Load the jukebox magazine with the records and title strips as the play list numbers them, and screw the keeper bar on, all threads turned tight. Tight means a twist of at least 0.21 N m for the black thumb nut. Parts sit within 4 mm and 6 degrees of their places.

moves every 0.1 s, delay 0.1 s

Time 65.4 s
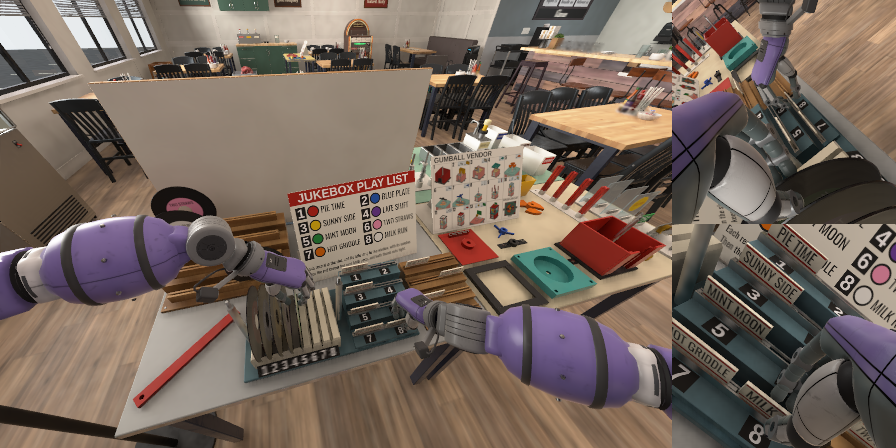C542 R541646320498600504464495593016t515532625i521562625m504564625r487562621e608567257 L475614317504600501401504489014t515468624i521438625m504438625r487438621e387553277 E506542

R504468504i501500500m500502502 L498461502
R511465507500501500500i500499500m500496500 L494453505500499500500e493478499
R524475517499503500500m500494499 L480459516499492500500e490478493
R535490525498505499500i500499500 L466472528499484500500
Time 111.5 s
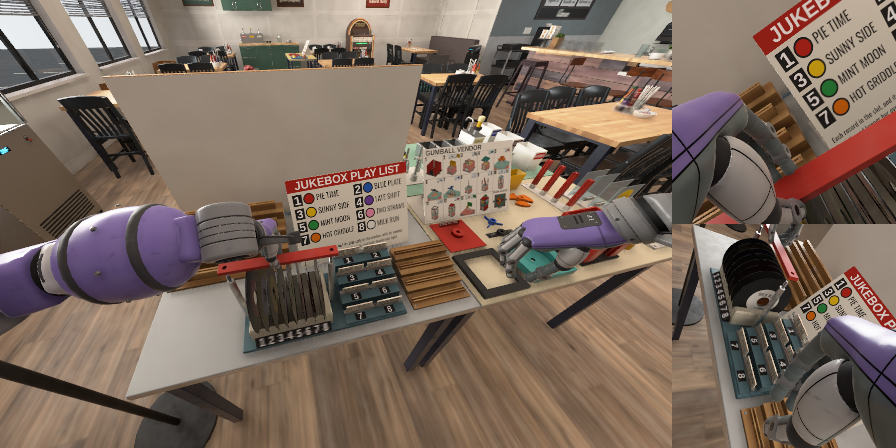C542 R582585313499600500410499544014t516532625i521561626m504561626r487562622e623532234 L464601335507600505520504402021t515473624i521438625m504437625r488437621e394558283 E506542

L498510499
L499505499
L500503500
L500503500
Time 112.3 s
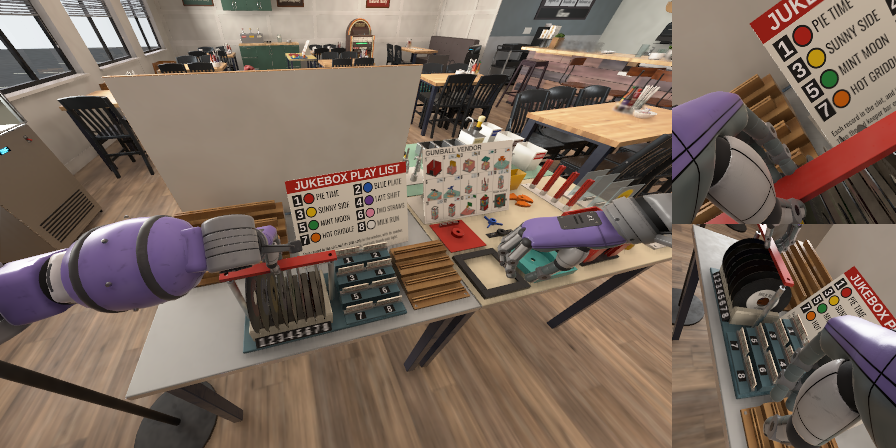C542 R582585313499600500410499544014t516532625i521561626m504561626r487562622e623532234 L464606334507600505522504402021t514473624i521438625m504437625r488437621e394560282 E506542

hold
L500503500
L500507500499500500500
L500509500
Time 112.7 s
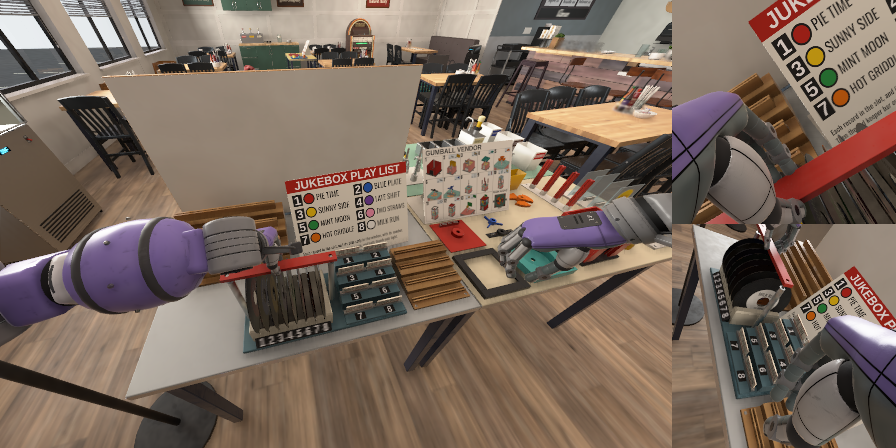C542 R582585313499600500410499544014t516532625i521561626m504561626r487562622e623532234 L464608334507600504522503402021t514473624i521438625m504437625r488437621e394561282 E506542

L500508500
L500505500
hold
hold
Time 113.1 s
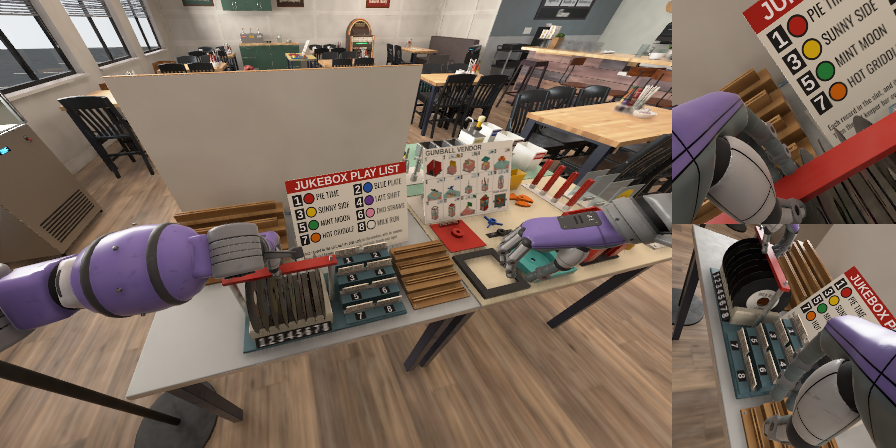C542 R582585313499600500410499544014t516532625i521561626m504561626r487562622e623532234 L464610334507600504522503402021t514473624i521438625m504437625r488437621e394562282 E506542

hold
Lt500491498i499505499m500502499r500501500
Lt501500500i500501500m500501500r500501500
Lt500501500i500499500m500499500r500499500
Lt500501500i500499500m500498500r500498500
Lt500501500i500498500m500497500r500497500
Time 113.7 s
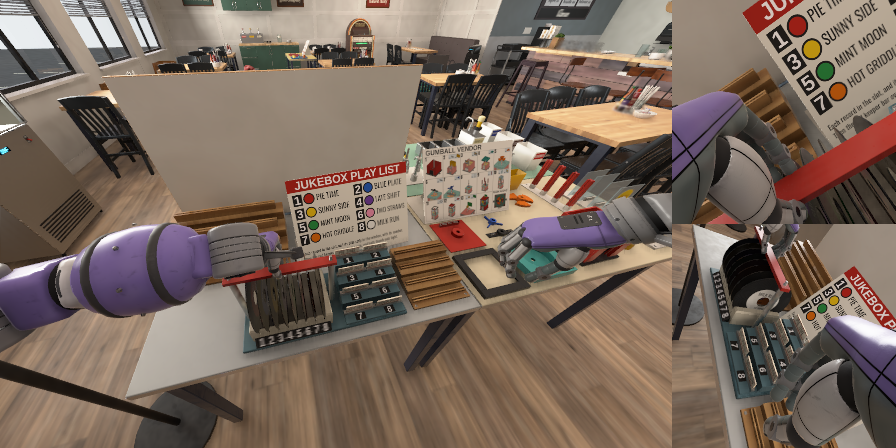C542 R582585313499600500410499544014t516532625i521561626m504561626r487562622e623532234 L464610334507600504522503402024t515476625i521436625m504436625r488437621e394562282 E506542

Lt500502500i500497500m500497500r500497500
Lt500507500i500491500m500491500r500491500
Li500491500m500491500r500490500
Lt500504500i500493500
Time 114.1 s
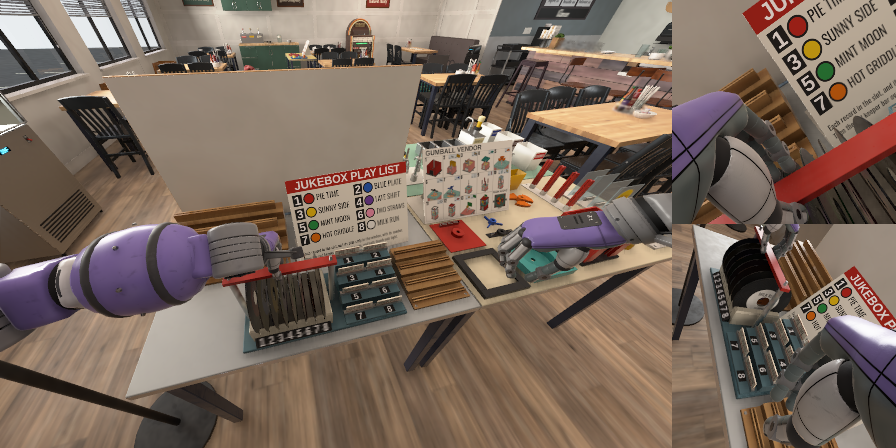C542 R582585313499600500410499544014t516532625i521561626m504561626r487562622e623532234 L464610334507600504522503402036t515480625i521430625m504429625r487429621e394562282 E506542

hold
hold
Lt500499500
L500495499
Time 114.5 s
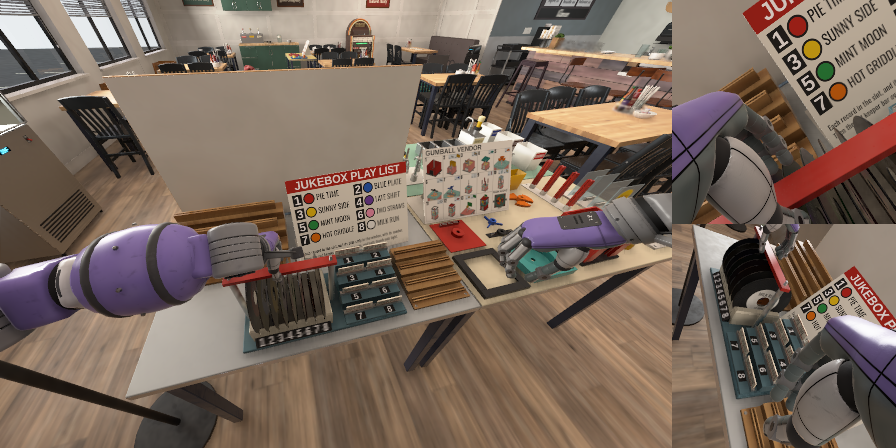C542 R582585313499600500410499544014t516532625i521561626m504561626r487562622e623532234 L464610334507600504522503402042t515482625i521425625m504425625r487424621e394562282 E506542

L500486499
L495475500500502500500
L487465500500507501500
L477460498499513502500
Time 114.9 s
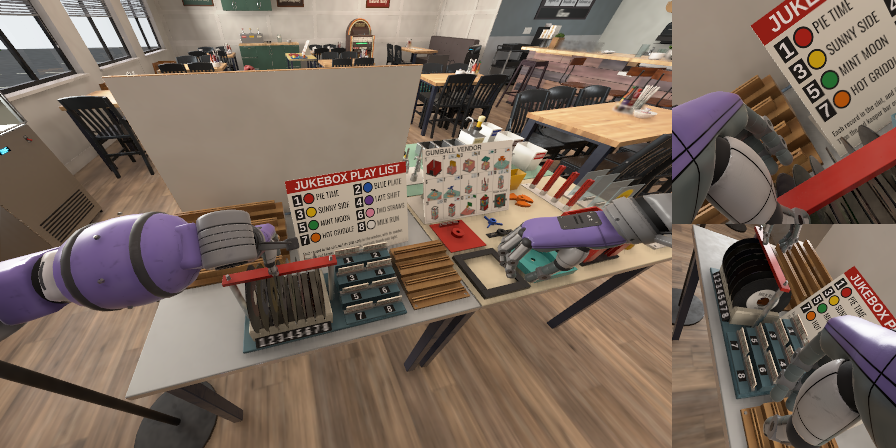C542 R582585313499600500410499544014t516532625i521561626m504561626r487562622e623532234 L461600334506600504517503402042t515482625i521425625m504425625r487424621e391557280 E506542

L468459497499518502500
L463459497500521502500
L462459497500522502500
L462459497499522502500
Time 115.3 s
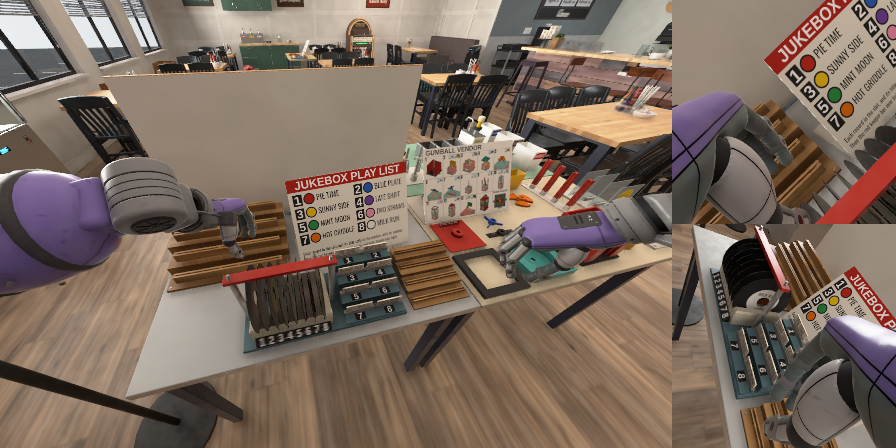C542 R582585313499600500410499544014t516532625i521561626m504561626r487562622e623532234 L447583333503600502488502401042t515481625i521425625m504425625r487424621e379542266 E506542

L461458497499522502500
L463459497499522501500
L464461497500521501500
L469466497500518501500
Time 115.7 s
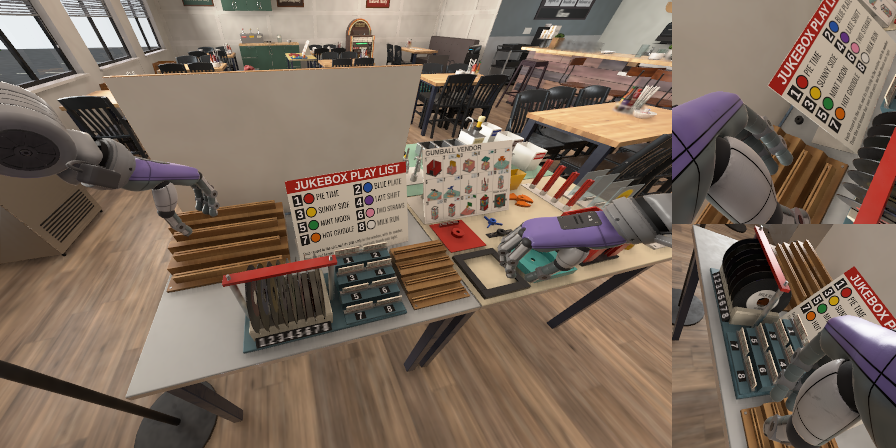C542 R582585313499600500410499544014t516532625i521561626m504561626r487562622e623532234 L431565331502600501457501410042t515481625i521425625m504425625r487424621e374533252 E506542

L477475498499514501500
L487486499499509501500
L494494500
hold
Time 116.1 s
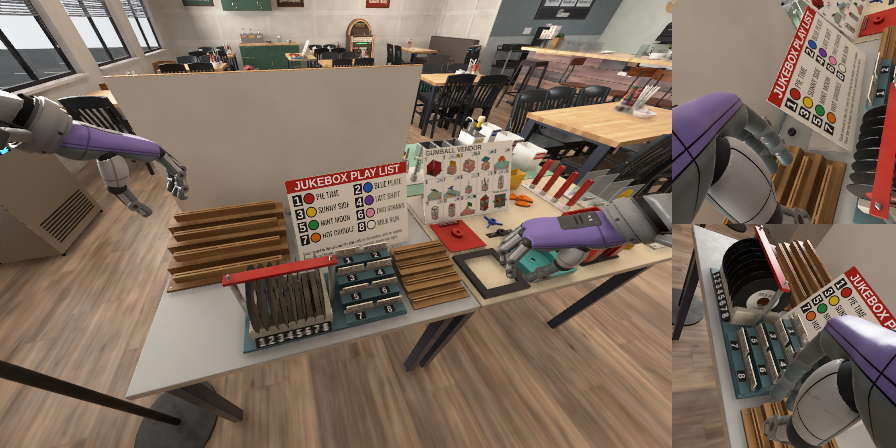C542 R582585313499600500410499544014t516532625i521561626m504561626r487562622e623532234 L424558331501600500445501417042t515481625i521425625m504425625r487424621e373531250 E506542

hold
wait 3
L500501500
hold
hold
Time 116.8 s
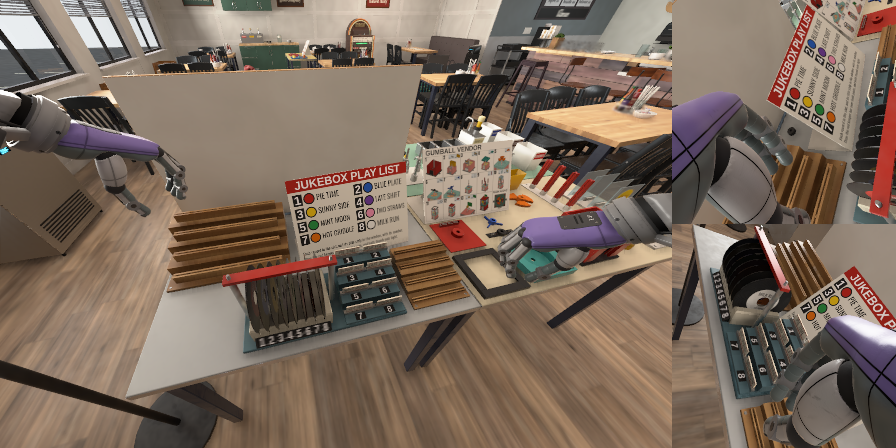C542 R582585313499600500410499544014t516532625i521561626m504561626r487562622e623532234 L424558331501600500445500416042t515481625i521425625m504425625r487424621e373531250 E506542

hold
B501501497
B501505489
B502511477
B504516465
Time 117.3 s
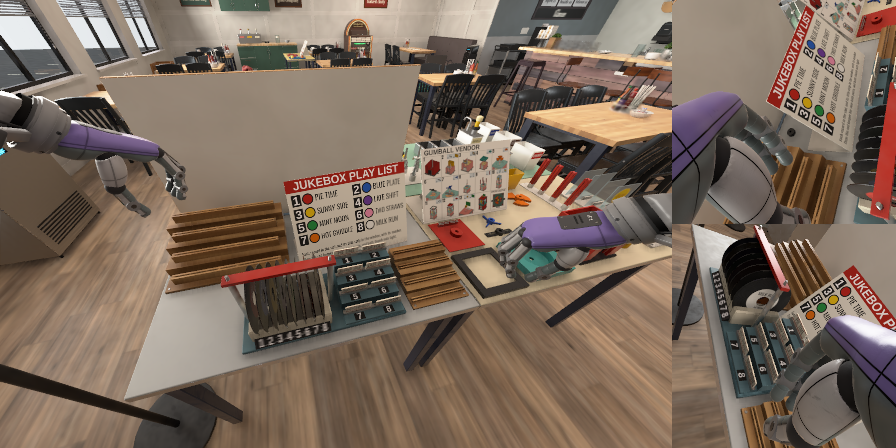C542 R582586313499600500410499544014t516532625i521561626m504561626r487562622e622532233 L424558331500600500445500416042t515481625i521425625m504425625r487424621e372531252 E506542

L498501500 B506521454
B507525444
B508529436
B509532430
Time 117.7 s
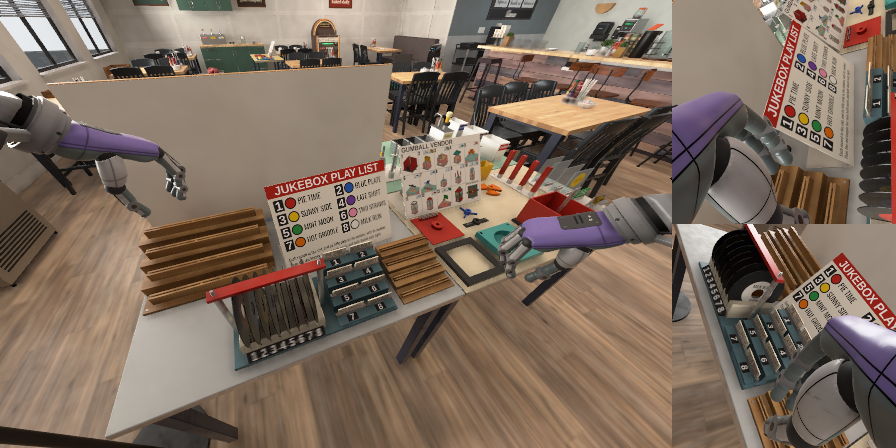C542 R582585313499600500410499544014t516532625i521561626m504561626r487562622e623532234 L424558331500600500445500416042t515481625i521425625m504425625r487424621e373531250 E506542

B510534425
B510535422
B510535422
B510534423
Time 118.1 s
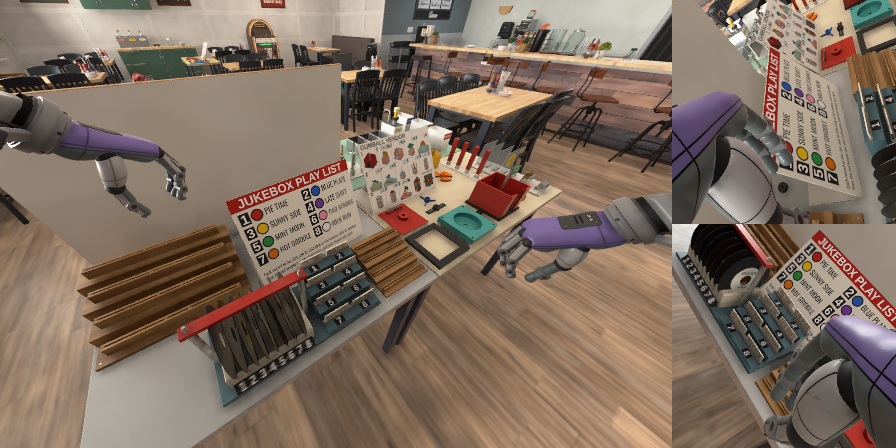C542 R582585313499600500410499544014t516532625i521561626m504561626r487562622e622532231 L424558331501600500445500416042t515481625i521425625m504425625r487424621e372531254 E506542

B510533425
B509531432
B508528438
B506524447
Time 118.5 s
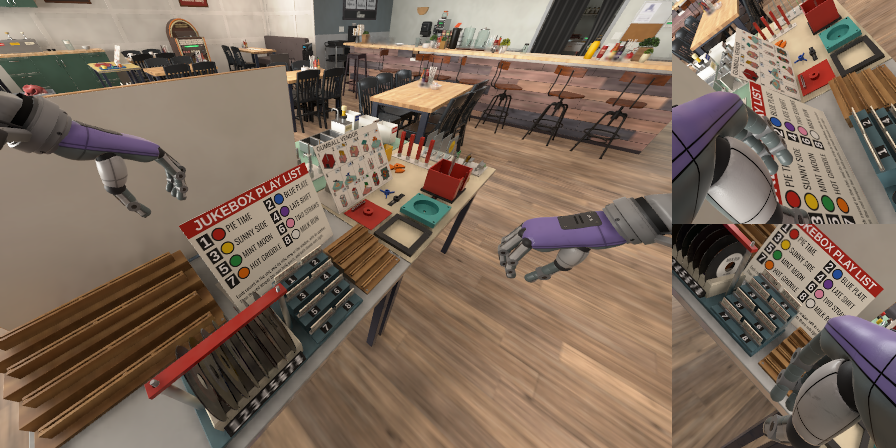C542 R582585313499600500410499544014t516532625i521561626m504561626r487562622e622532232 L424558331501600500445500416042t515481625i521425625m504425625r487424621e373531253 E506542

B505520455
B504515467
B502509479
hold
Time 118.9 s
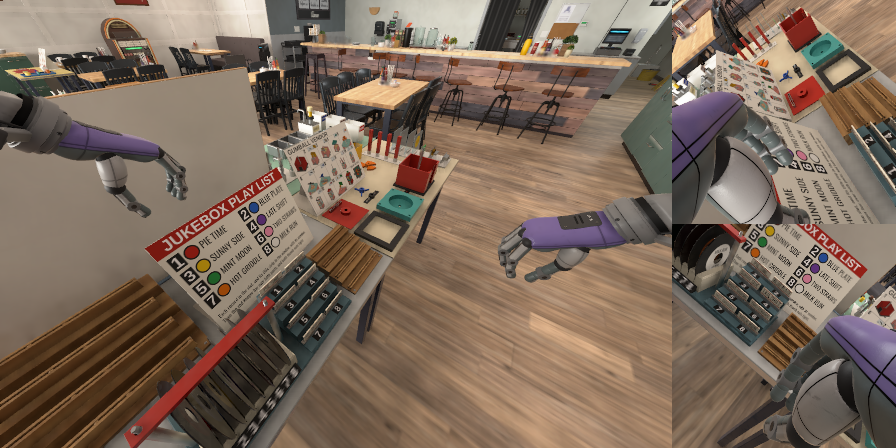C542 R582585313499600500410499544014t516532625i521561626m504561626r487562622e623532233 L424558331501600500445500416042t515481625i521425625m504425625r487424621e373531251 E506542

hold
hold
hold
hold
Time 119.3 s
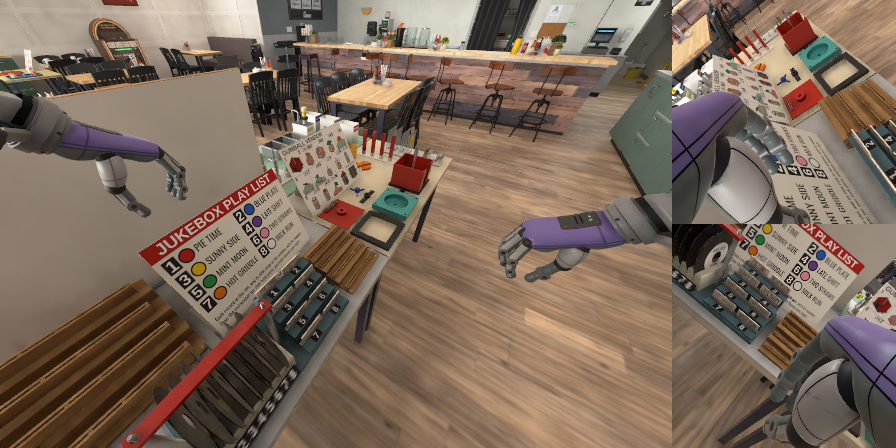C542 R582585313499600500410499544014t516532625i521561626m504561626r487562622e623532234 L424558331500600500445500416042t515481625i521425625m504425625r487424621e373531250 E506542

hold
R500505500e500507501 L500505500e500504501
R500513500499500500500e501518501 L501513501499500500500e500510502
R500521499e501528501 L500520501e500516502
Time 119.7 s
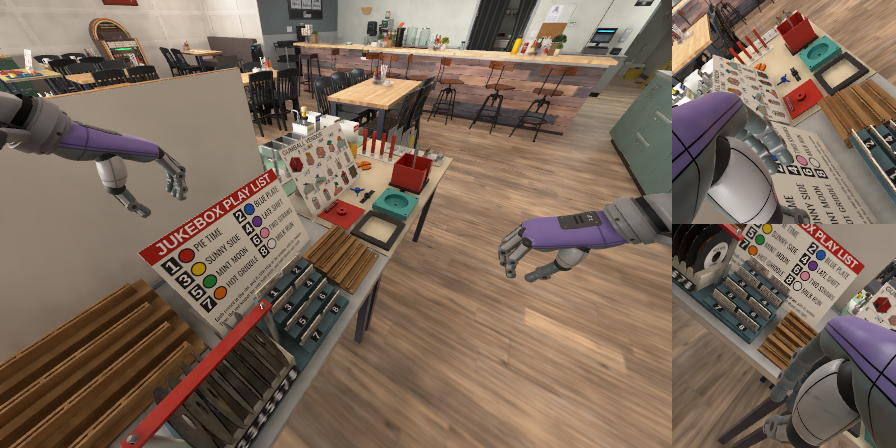C542 R582586312499600500410500544014t516532625i521561626m504561626r487562622e623534234 L424559330500600500445500416042t515481625i521425625m504425625r487424621e373532250 E506542

R500524499499500500500e502530500 L500523500499500500500e499517500
R500526499e501528500 L500526499e499515498
R500520500e502522501 L500520500e500512497
R500515501e501519500 L500516500e500511498
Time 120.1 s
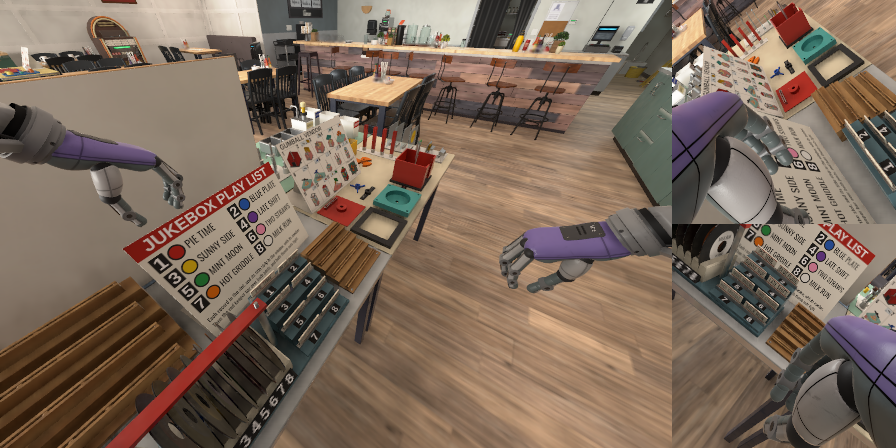C542 R581588308499600498410500544014t516532625i521561626m504561626r487562622e623538230 L423561326500600498445499416042t515481625i521425625m504425625r487424621e372530245 E506542

R500513501e501518500 L500515500e500512498
R500516500e501519499 L500515500e500512498
R500516500e501519499 L500515500e500512498
R500517500e501519499 L500516500e500511497
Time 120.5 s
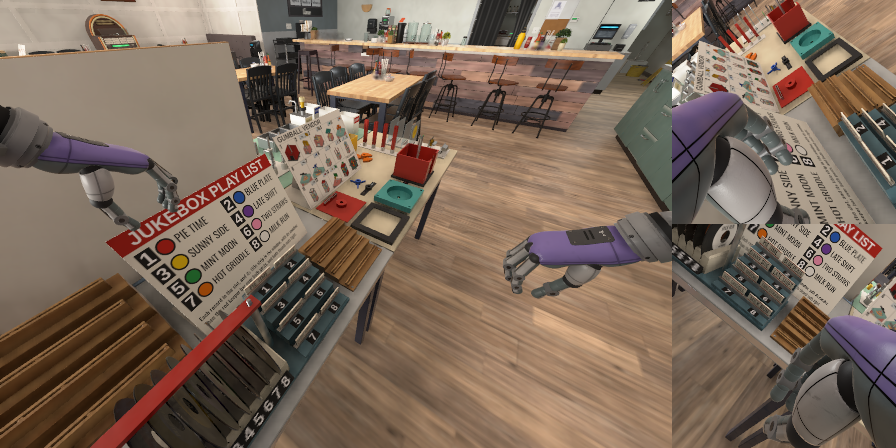C542 R581586305499600499410500544014t516532625i521561626m504561626r487562622e623537227 L423559323500600498445499416042t515481625i521425625m504425625r487424621e372526242 E506542

R500518500e501520499 L500518500501500500500e501511497
R500519500e501521499 L500519500e501511496
R500520500501500500500e501523499 L500521499e501512496
R500520500e501523498 L500520500e501511497
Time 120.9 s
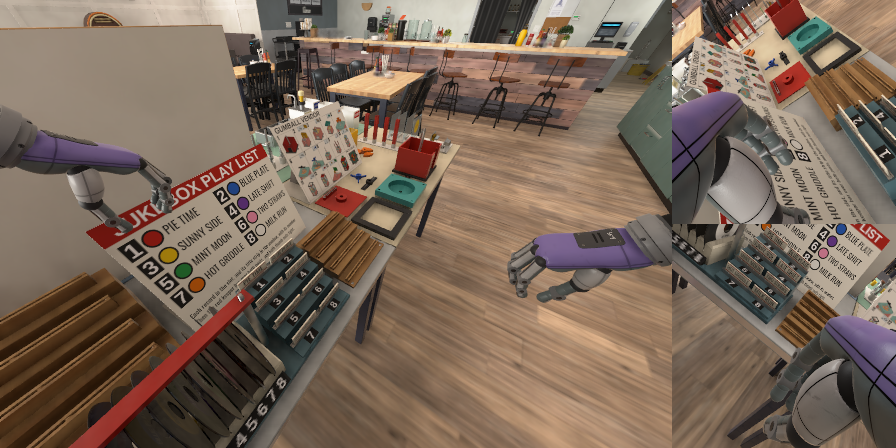C542 R581585303499600499410500544014t516532625i521561626m504561626r487562622e623536225 L423558321500600499445499416042t515481625i521425625m504425625r487424621e372522238 E506542

R500518500e500521499 L500517500e502510497
R500512500e500518499 L500512500e502510498
R500504501501500500500e499510499 L500505500501500500500
Re500503499
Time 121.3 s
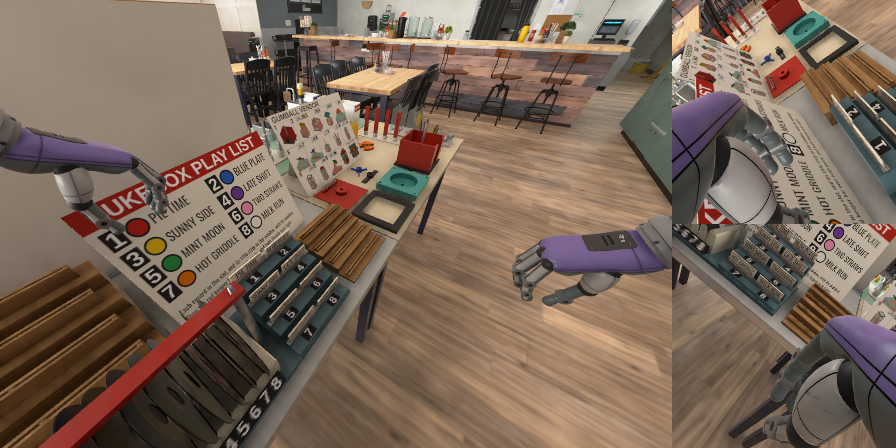C542 R580583300499600499410500544014t516532625i521561626m504561626r487562622e623535222 L422556319500600499445500416042t515481625i521425625m504425625r487424621e373517235 E506542

R500501500
L500502500
hold
hold
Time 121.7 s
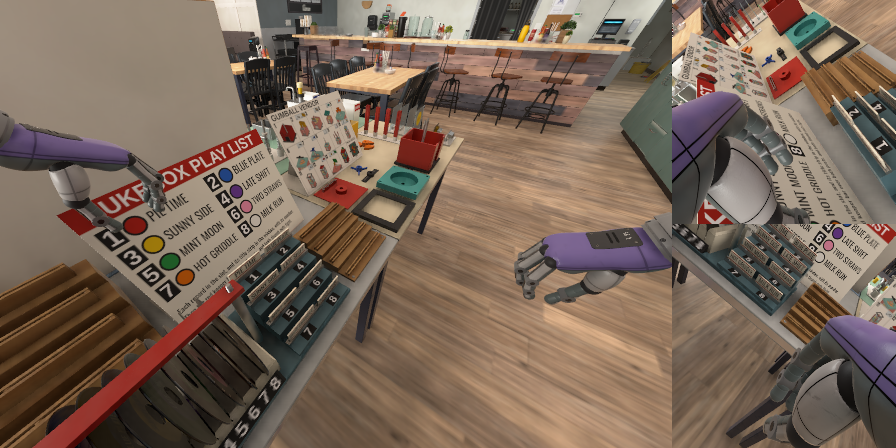C542 R580582301500600500410499544014t516532625i521561626m504561626r487562622e623535222 L422555319500600500445500416042t515481625i521425625m504425625r487424621e373516235 E506542

hold
L499500500e499505501
L498501499e498510500
L498501499500499499500e498513501
L499501500e498514503
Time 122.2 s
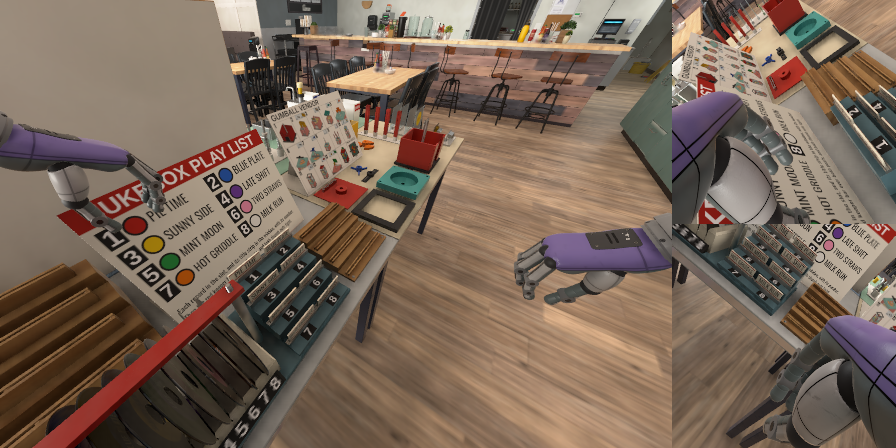C542 R580582301499600500410499544014t516532625i521561626m504561626r487562622e623535222 L422555318501600500445500416042t515481625i521425625m504425625r487424621e372520235 E506542

L500500501500500500500e498515505
L501500501e499512506
L502500501e500509507
L502500501500501501500e500507506
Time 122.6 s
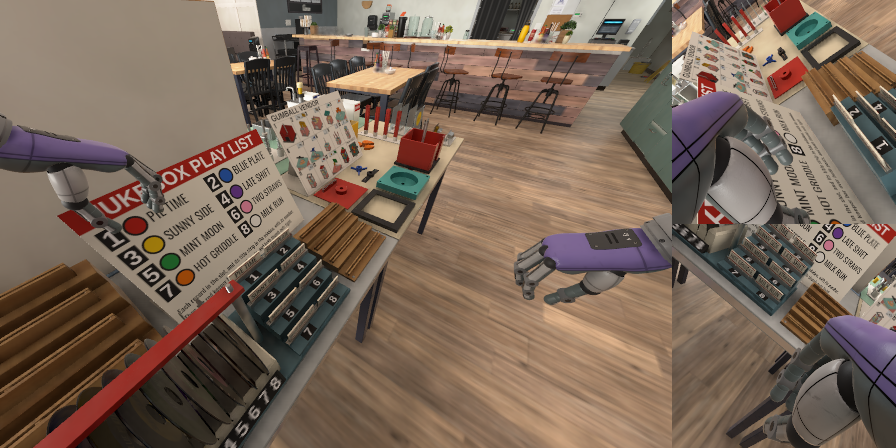C542 R580583301500600500410499544014t516532625i521561626m504561626r487562622e623535222 L422555319501600500446501416042t515481625i521425625m504425625r487424621e372525237 E506542

hold
hold
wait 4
L500500499
hold
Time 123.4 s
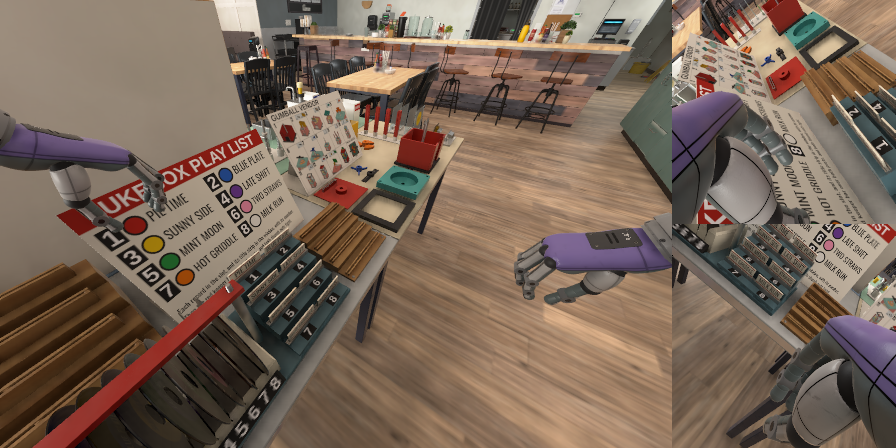C542 R580582301500600500410499544014t516532625i521561626m504561626r487562622e623535222 L422555319500600500445500417042t515481625i521425625m504425625r487424621e372525237 E506542

hold
hold
L492492505
L481484511499500501500
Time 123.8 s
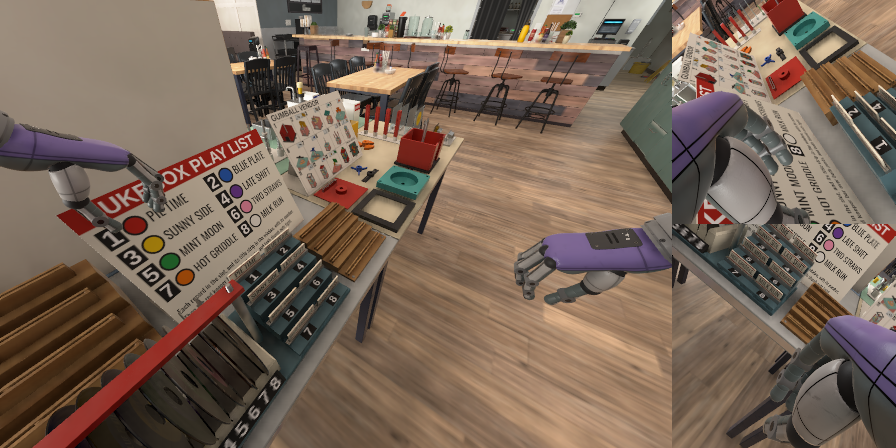C542 R580582301499600500410499544014t516532625i521561626m504561626r487562622e623535222 L421554319500600500445500417042t515481625i521425625m504425625r487424621e372526238 E506542

L469478518498500501500
L459477525498501501500
L451482529
L449491531499500501500
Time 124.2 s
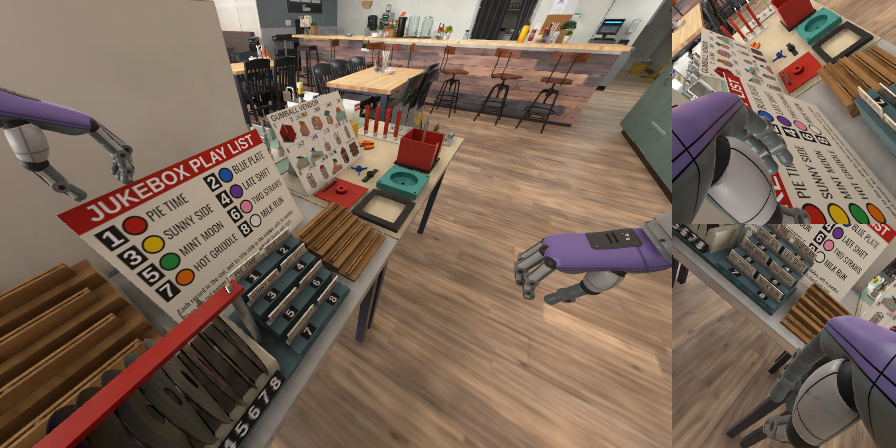C542 R580582301500600500410499544014t516532625i521561626m504561626r487562622e623535222 L407545328500600498444498417041t515481625i521425625m504425625r487424621e372529245 E506542

L447497533e509508534
L448503533
L455518529500500502500
L464535523
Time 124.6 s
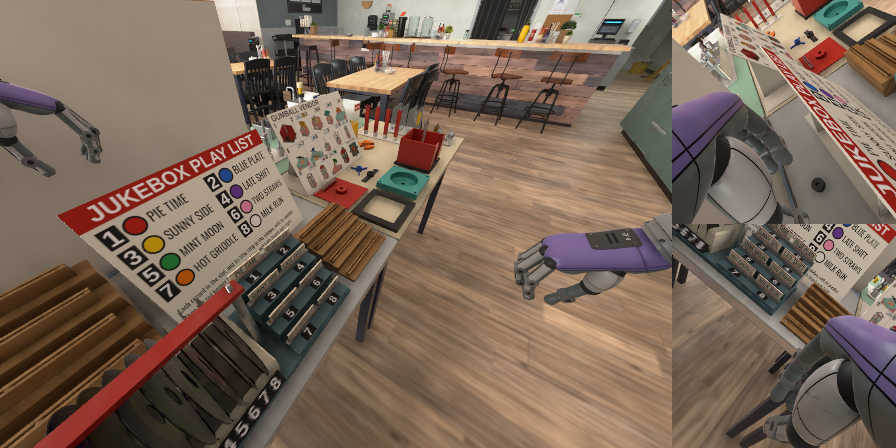C542 R580583301500600500410499544014t516532625i521561626m504561626r487562622e623535222 L383547342500600497444497417041t515481625i521425625m504425625r487424621e378533262 E506542

L478547514
L491552505
L498552500
L500551500
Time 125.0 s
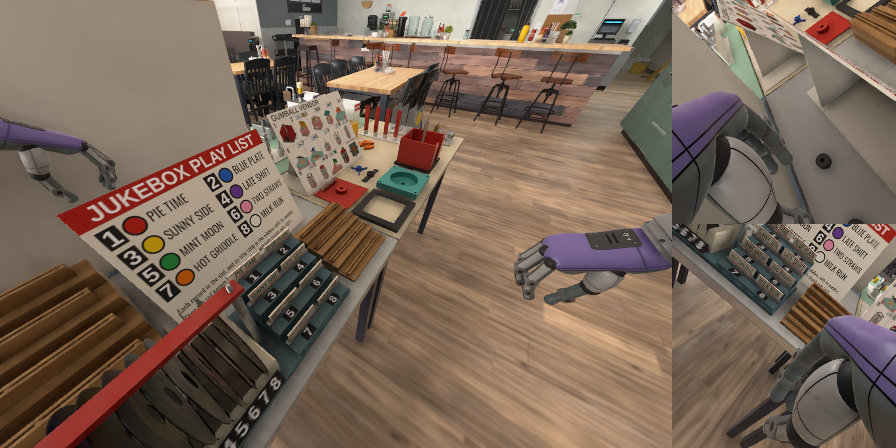C542 R580583301499600500410499544014t516532625i521561626m504561626r487562622e623535222 L378565346498600497444496417041t515481625i521425625m504425625r487424621e378537262 E506542

L500551500
L499551500
L499552500
L500550500
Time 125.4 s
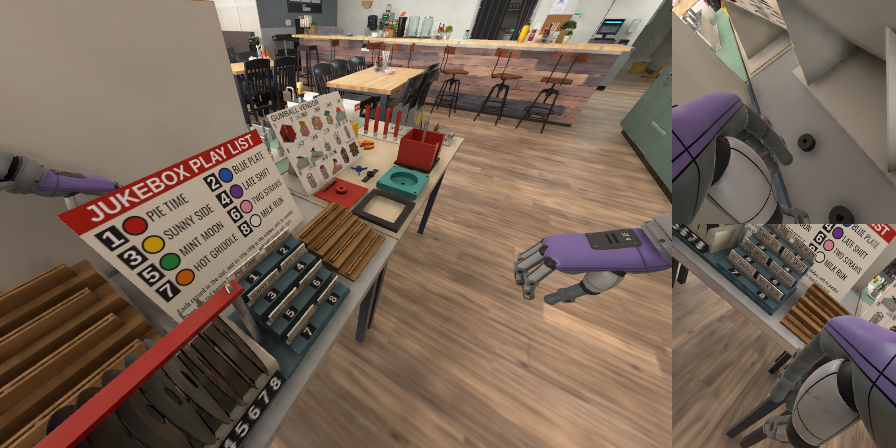C542 R580583301499600500410499544014t516532625i521561626m504561626r487562622e623535222 L378590346498600497444496417041t515481625i521425625m504425625r487424621e376542257 E506542

L500540500
L500531500
L500516500
hold
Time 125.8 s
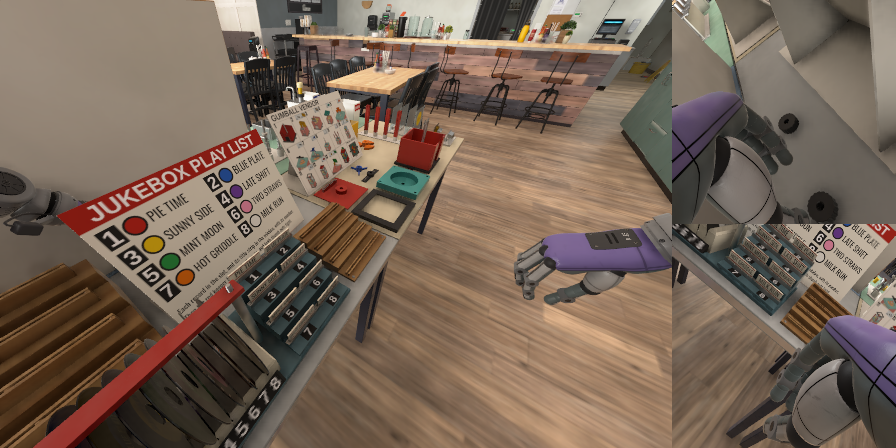C542 R580583301500600500410499544014t516532625i521561626m504561626r487562622e623535222 L378604346498600497444497417041t515481625i521425625m504425625r487424621e377546258 E506542

L500500500
hold
L500502500
L500508500e500498502
L500516500e501501503
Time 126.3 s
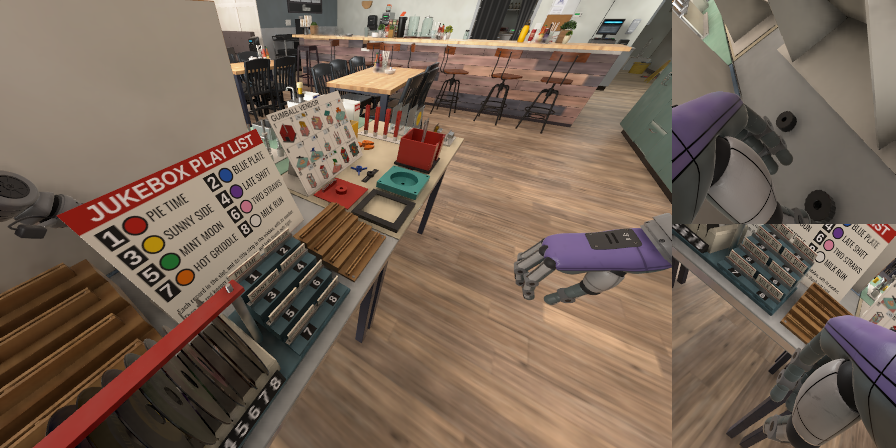C542 R580583301500600500410499544014t516532625i521561626m504561626r487562622e623535222 L378604346498600497444497417041t515481625i521425625m504425625r487424621e377546258 E506542

L500522500e503509502
L501527499e504513502
L501526500e504511504
L500522501
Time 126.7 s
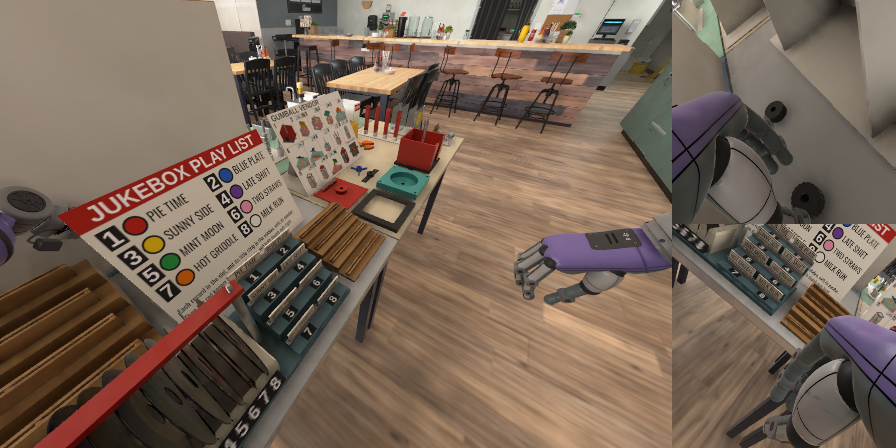C542 R580583301500600500410499544014t516532625i521561626m504561626r487562622e623535222 L378614346498600497444497417041t515481625i521425625m504425625r487424621e379550259 E506542

L500517500
L500512500
L500507500
hold
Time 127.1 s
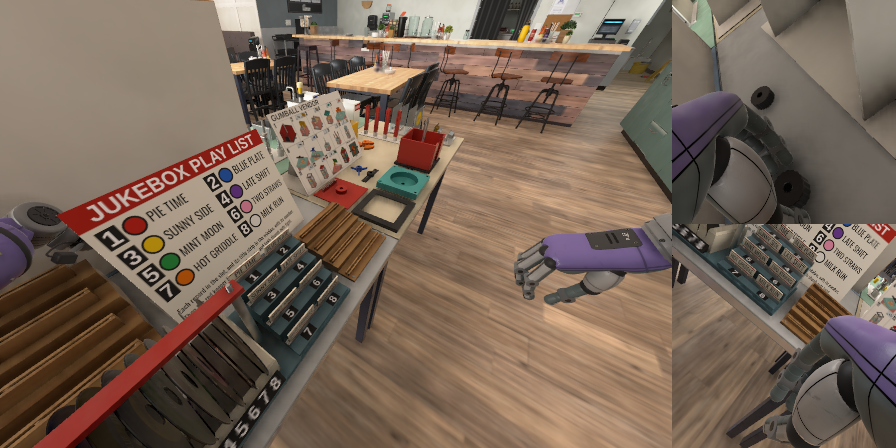C542 R580582301500600500410499544014t516532625i521561626m504561626r487562622e623535222 L378620346498600497444497417041t515481625i521425625m504425625r487424621e380552260 E506542

hold
Lt500496500i500503500m500502500r500502500
Lt500494500i500508500m500508500r500508500
Lt500494500i500510500m500510500r500510500
Lt500495500i500505500m500505500r500504500
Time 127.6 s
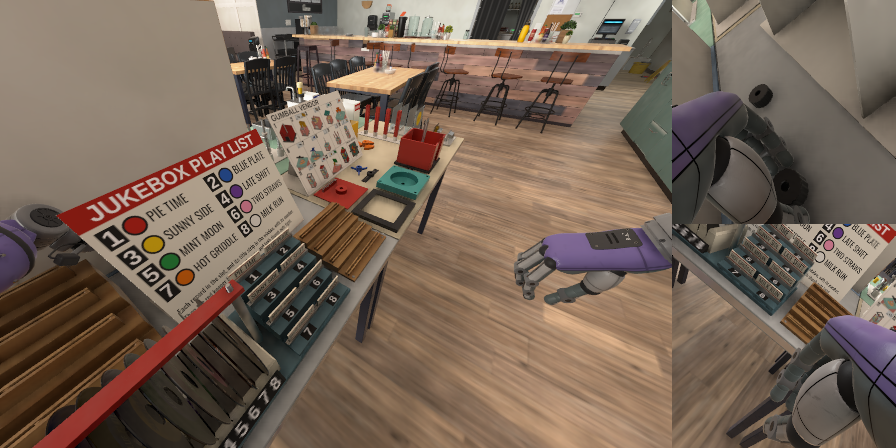C542 R580582301500600500410499544014t516532625i521561626m504561626r487562622e623535222 L378621346498600497444497417032t515477625i521430625m504430625r487429621e380553260 E506542

Lt500495500m500504500r500504500
Lt501493498i500503499m501500500r500505500
Lt501488497i499508498m501502499
Lt501483495i499511497m500504498
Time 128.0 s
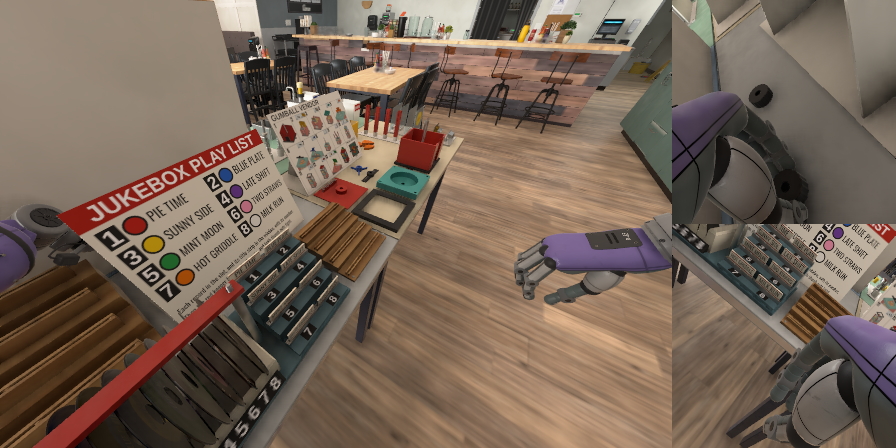C542 R580582301500600500410499544014t516532625i521561626m504561626r487562622e623535222 L378621346498600497444497417027t515474625i521433626m504433625r487436621e380553260 E506542

L500499500m500505498
L500491500i500512497m500506498r500502500
L500480500
L500468500
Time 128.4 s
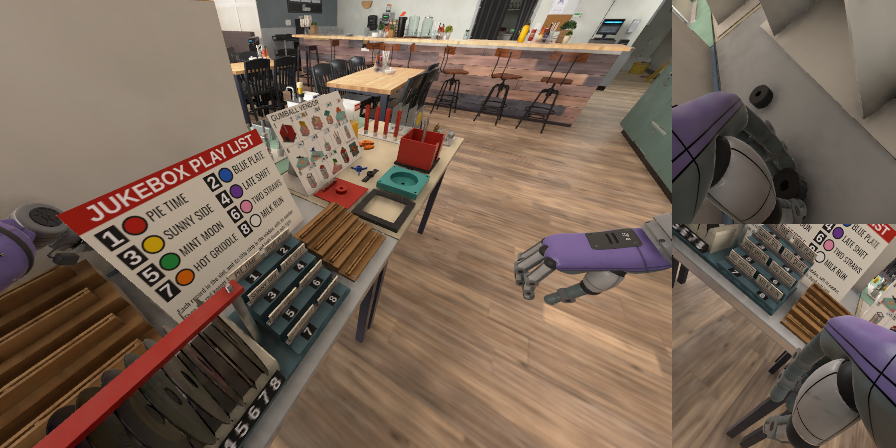C542 R580582301500600500410499544014t516532625i521561626m504561626r487562622e623535222 L378618346498600497444497417025t515473624i522433625m504433625r488439621e379551260 E506542

L500460500
L500454500
L500449500
L500442500
